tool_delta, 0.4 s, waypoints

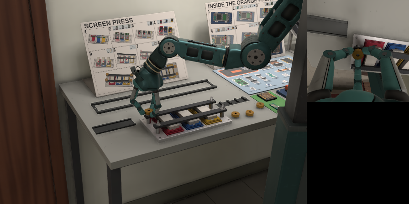R -12 675 1224, 1 100 1, 100 -2 8, 26, tips 0 -22 152, 19 11 152, -18 10 151. Base. Camera 1596, 0 46 89, 100 -1 0

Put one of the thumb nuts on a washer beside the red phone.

R500500499486505430512t500493500i506503501m494504501 B500500500
